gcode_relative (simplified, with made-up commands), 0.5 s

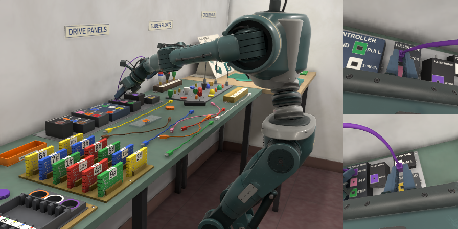R 637 -231 934, 76 0 -65, -1 -100 -1, 11. L 694 -41 867, 71 0 -71, 0 -100 0, 11. Base. Camera -245 1430 1282, 40 -88 -28, -90 -42 4

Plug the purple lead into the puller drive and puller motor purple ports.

T1 G91 G1 X0.0 Y0.0 Z0.0 A0.0 B0.0 C0.0 S0.0
T2 G91 G1 X0.3 Y0.1 Z-19.9 A-0.1 B1.7 C-0.1 S0.0
